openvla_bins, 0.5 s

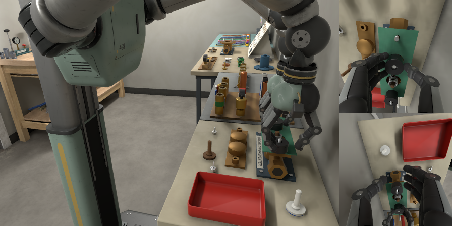R 266 65 583, 3 90 44, -96 -10 27, 37, tips 0 -29 145, 23 26 147, 0 27 147, -23 26 147. L 332 21 788, -1 90 43, 96 13 -25, 39, tips 0 27 144, 23 -23 145, 0 -30 147, -23 -23 145. Base. Camera 468, -5 -91 -42

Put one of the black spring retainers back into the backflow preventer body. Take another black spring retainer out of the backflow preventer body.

128 128 128 127 128 127 58 128 132 128 128 126 128 128 125 128 128 125 128 126 130 127 128 128 128 48 128 128 128 128 128 128 128 128 128 128 128 128 128 128 128
